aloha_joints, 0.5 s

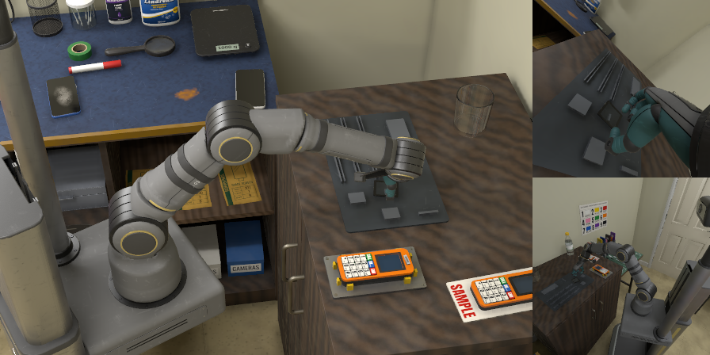R joints 25 36 -1 78 43 65 -97, 548 -108 47, 2 3 -100, 60 80 3, 19, tips 13 17 90, 14 61 91, 5 36 62. Torso joints 491. Base. Camera -300 -1044 1305, 37 61 -70, 85 -53 -1
[0.429, 0.620, -0.022, 1.358, 0.757, 1.143, -1.695, 0.23, 0.013, 0.017, 0.090, 0.014, 0.061, 0.091, 0.005, 0.036, 0.062, 0.491, 0.000, 0.000, 0.000]

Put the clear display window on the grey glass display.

[0.390, 0.649, -0.011, 1.366, 0.768, 1.068, -1.665, 0.38, 0.012, 0.009, 0.090, 0.013, 0.069, 0.091, 0.005, 0.037, 0.063, 0.491, 0.000, 0.000, 0.000]
